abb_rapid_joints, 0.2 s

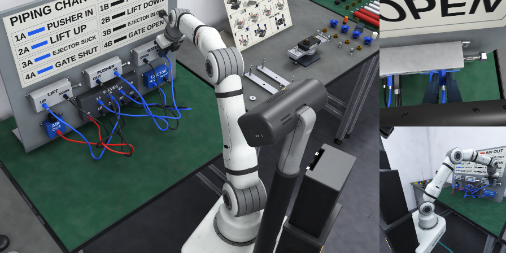R joints 36 29 75 11 51 -25, 642 -375 218, 43 -12 -89, -26 -96 0, 11. Torso joints 350. Base. Camera -219 809 1222, 37 -62 -69, -83 -55 4
MoveAbsJ [35.6,29.3,74.8,11.2,51.1,-25.5], vmax, fine, tool0;
g_MoveTo 11.4;
Set_torso [350.5];
Set_base [0.0,0.0,0.0];

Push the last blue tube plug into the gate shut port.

g_MoveTo 45.4;
Set_base [-0.1,0.0,0.0];
